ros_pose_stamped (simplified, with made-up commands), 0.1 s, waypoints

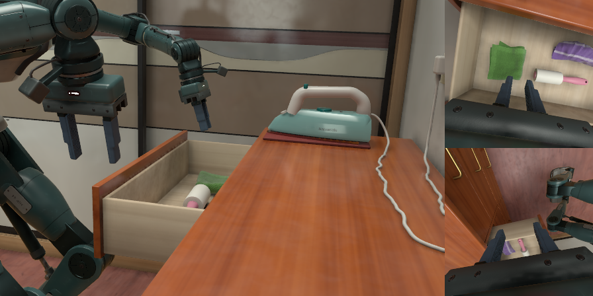R 395 -232 812, 0 26 -97, -100 0 0, 55. L 413 347 752, 30 1 -95, 0 -100 -1, 25. Base. Camera 738 -847 993, -22 95 -24, 97 23 4
right_pose: {position: {x: 0.3949, y: -0.2320, z: 0.8121}, orientation: {x: -0.702, y: 0.700, z: 0.093, w: 0.093}}
right_gripper: {position: 0.0549}
left_pose: {position: {x: 0.4125, y: 0.3473, z: 0.7515}, orientation: {x: -0.989, y: 0.000, z: -0.150, w: 0.004}}
left_gripper: {position: 0.0248}
base: {forward: 0.0000, left: 0.0000, turn_left: 0.000}

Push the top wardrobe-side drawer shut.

left_pose: {position: {x: 0.3405, y: 0.3288, z: 0.7482}, orientation: {x: -1.000, y: 0.001, z: -0.029, w: 0.004}}
left_gripper: {position: 0.0000}
base: {forward: 0.0006, left: 0.0003, turn_left: 0.000}
